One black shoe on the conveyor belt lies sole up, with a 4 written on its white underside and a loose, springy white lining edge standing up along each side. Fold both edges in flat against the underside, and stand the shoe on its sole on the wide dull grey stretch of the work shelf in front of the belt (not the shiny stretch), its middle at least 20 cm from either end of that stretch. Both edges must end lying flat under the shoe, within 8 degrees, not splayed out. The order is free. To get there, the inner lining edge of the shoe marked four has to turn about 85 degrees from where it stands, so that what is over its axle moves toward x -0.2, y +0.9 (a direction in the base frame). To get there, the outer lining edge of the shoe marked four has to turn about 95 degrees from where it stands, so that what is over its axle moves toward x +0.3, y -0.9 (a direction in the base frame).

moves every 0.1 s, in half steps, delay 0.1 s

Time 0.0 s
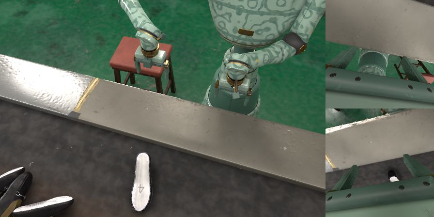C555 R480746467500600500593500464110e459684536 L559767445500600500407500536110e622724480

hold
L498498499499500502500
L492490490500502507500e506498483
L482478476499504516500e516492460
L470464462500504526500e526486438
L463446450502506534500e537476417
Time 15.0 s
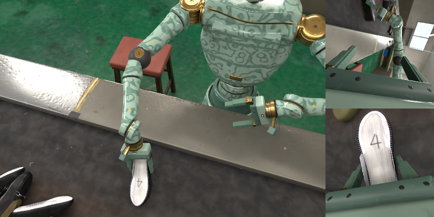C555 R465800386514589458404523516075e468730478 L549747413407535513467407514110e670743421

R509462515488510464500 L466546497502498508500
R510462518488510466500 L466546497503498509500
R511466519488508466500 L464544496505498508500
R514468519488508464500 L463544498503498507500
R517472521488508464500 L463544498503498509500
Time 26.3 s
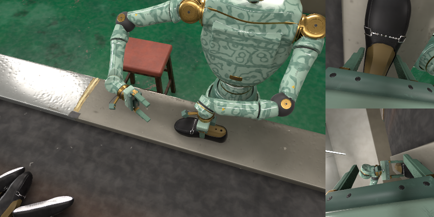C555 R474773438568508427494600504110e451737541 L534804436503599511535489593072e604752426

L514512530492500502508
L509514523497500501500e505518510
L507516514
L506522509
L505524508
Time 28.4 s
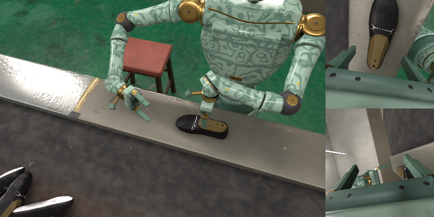C555 R474773438568508427494600504110e451737541 L536785441499600500535500594110e605739420

hold
hold
hold
hold
hold
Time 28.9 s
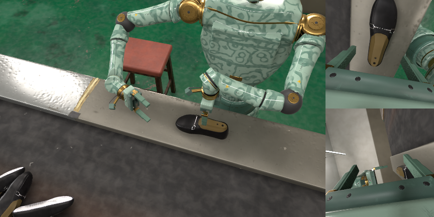C555 R474773438568508427494600505110e451737541 L536782441500600500535500594110e605737419

L500500500
hold
hold
hold
hold
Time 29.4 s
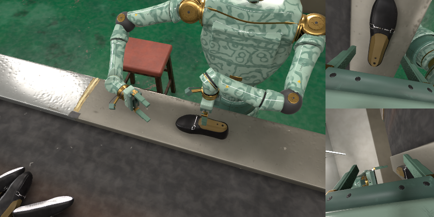C555 R474773438568508427494600505110e451737541 L536782441500600500535500594110e605737419

done
